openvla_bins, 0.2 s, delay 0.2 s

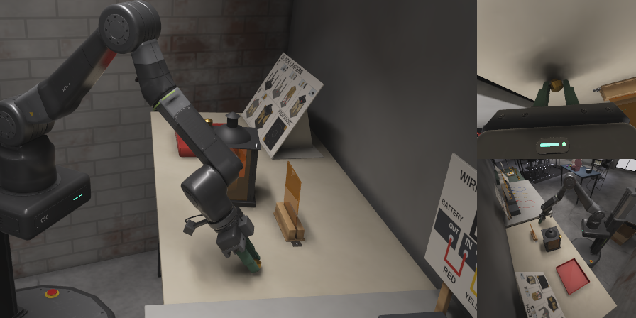R 35 236 1213, 50 77 39, 9 -49 86, 27. Base. Camera 738, 8 -91 -42

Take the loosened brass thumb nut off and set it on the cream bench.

128 128 128 128 129 128 97 128 128 128
